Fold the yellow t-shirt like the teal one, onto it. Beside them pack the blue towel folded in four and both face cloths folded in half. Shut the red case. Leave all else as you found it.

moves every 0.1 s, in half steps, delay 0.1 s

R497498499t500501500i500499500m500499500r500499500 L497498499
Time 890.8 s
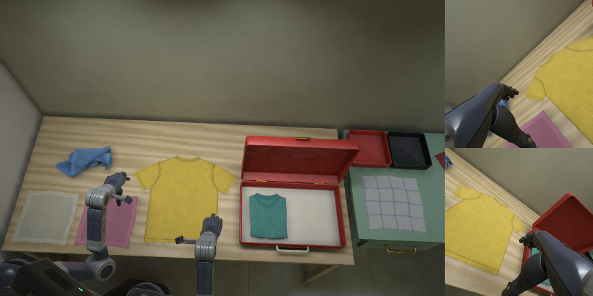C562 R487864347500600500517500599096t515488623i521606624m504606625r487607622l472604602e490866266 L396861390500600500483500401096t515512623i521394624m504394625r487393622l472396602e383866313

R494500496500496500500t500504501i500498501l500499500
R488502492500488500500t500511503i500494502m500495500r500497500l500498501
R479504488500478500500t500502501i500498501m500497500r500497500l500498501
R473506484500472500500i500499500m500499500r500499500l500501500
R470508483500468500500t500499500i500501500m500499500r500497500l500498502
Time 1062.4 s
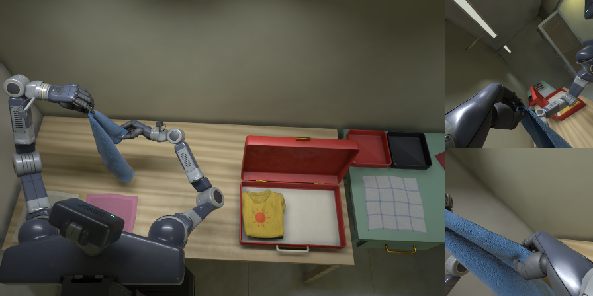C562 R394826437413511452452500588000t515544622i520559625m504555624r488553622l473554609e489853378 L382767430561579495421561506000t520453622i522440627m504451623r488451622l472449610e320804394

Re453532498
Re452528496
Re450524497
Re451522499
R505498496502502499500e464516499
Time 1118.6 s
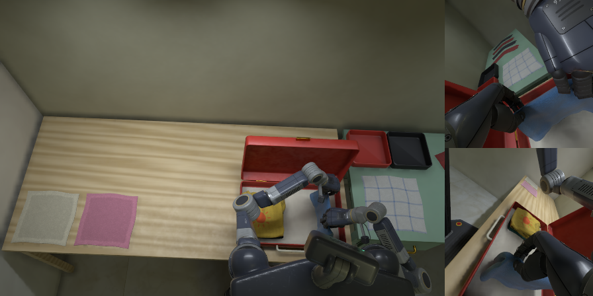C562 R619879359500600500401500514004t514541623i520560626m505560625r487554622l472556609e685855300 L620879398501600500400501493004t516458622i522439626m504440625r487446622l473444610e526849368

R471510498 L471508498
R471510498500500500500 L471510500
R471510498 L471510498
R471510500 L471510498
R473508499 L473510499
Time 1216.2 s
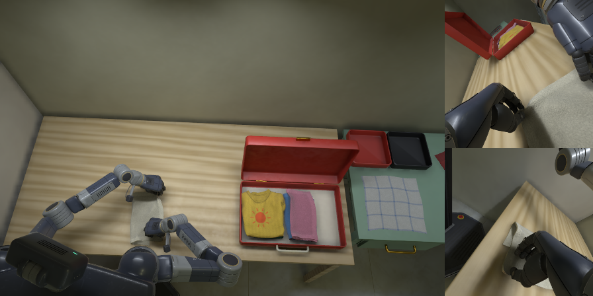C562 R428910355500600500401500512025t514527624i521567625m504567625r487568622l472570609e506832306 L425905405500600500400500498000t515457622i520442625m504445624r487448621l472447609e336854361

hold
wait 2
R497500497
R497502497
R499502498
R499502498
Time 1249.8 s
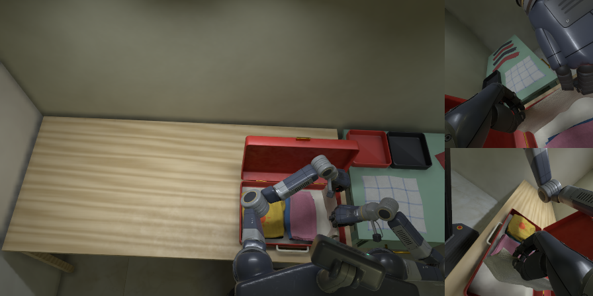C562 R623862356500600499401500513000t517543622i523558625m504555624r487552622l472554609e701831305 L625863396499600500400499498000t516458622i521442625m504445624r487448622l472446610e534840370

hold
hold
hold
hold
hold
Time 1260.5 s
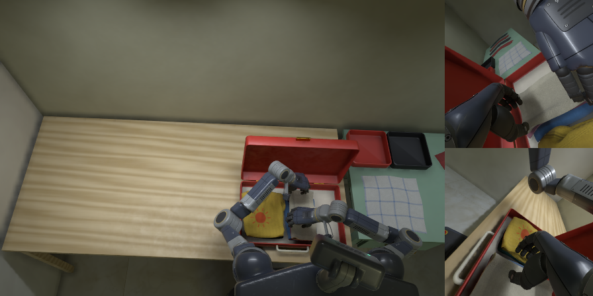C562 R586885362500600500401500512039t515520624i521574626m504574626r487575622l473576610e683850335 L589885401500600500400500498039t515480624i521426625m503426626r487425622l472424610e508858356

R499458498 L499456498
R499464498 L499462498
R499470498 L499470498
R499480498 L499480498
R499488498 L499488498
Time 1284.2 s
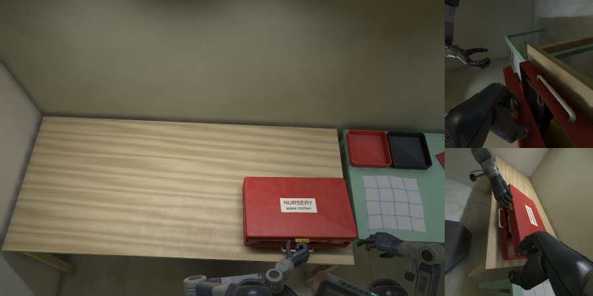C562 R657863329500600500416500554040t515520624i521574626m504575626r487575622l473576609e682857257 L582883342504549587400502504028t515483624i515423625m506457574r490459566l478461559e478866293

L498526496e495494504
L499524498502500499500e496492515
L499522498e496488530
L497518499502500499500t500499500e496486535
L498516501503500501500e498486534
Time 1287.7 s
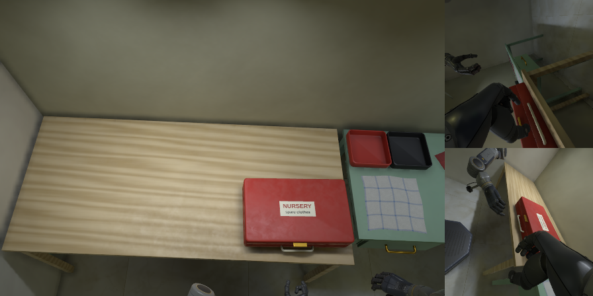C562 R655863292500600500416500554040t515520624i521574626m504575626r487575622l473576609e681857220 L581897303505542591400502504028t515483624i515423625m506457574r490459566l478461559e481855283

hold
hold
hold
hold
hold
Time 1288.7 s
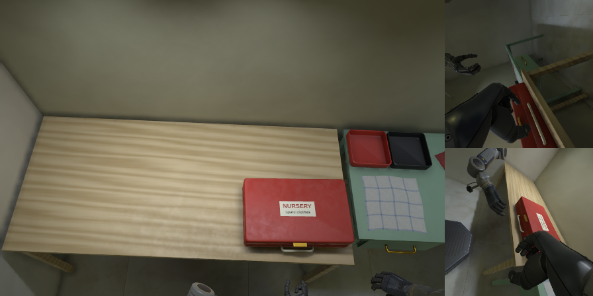C562 R655863292500600500416500554040t515520624i521574626m504575626r487575622l473576609e681857220 L581897303505542591400502504028t515483624i515423625m506457574r490459566l478461559e481855283

hold
hold
hold
hold
hold
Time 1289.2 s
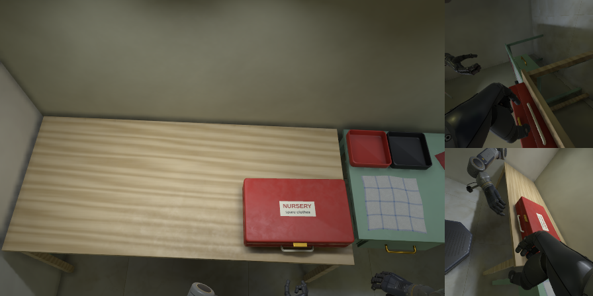C562 R655863292500600500416500554040t515520624i521574626m504575626r487575622l473576609e681857220 L581897303505542591400502504028t515483624i515423625m506457574r490459566l478461559e481855283

hold
hold
hold
hold
hold
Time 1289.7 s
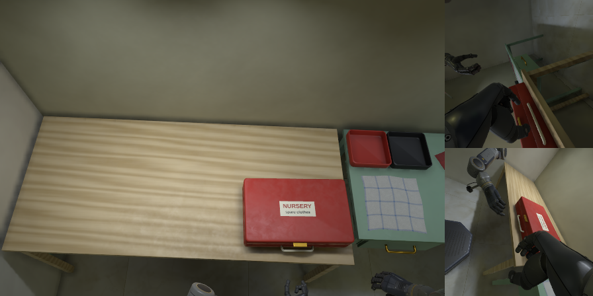C562 R655863292500600500416500554040t515520624i521574626m504575626r487575622l473576609e681857220 L581897303505542591400502504028t515483624i515423625m506457574r490459566l478461559e481855283

done
